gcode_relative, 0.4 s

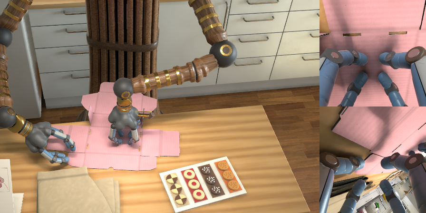R 677 -144 889, -2 75 -66, -1 66 75, 48, tips 0 -34 179, 34 0 179, 0 33 179, -34 0 179. L 561 82 868, 2 1 -100, 71 70 2, 38, tips 0 30 177, 27 0 176, 0 -28 176, -28 0 176. Base. Camera 1837 226 2365, -70 0 -71, -5 100 5

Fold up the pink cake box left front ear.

T1 G91 G1 X-0.6 Y-0.3 Z-1.2 A0.0 B0.0 C0.0 S48.4
T2 G91 G1 X0.0 Y0.0 Z0.0 A0.0 B0.0 C0.0 S46.5
